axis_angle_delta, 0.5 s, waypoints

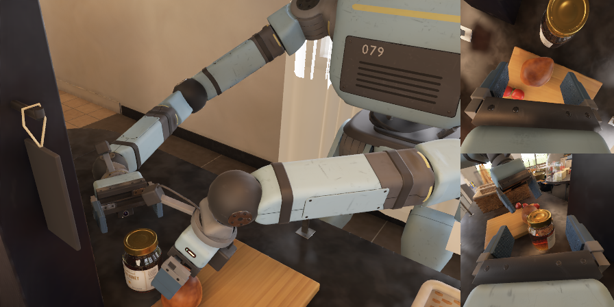R 770 -246 107, 42 91 0, 91 -42 0, 94. L 803 -79 102, 19 -46 -87, -97 -22 -9, 94. Camera 1138 286 583, -68 -54 -49, -62 78 0

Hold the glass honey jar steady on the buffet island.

right position: 2.4 4.7 -5.1; rotation: 0.13 0.93 -0.35 0.1; gripper: 8.7
left position: -3.7 -3.2 7.1; rotation: 0.72 -0.04 -0.70 19.3
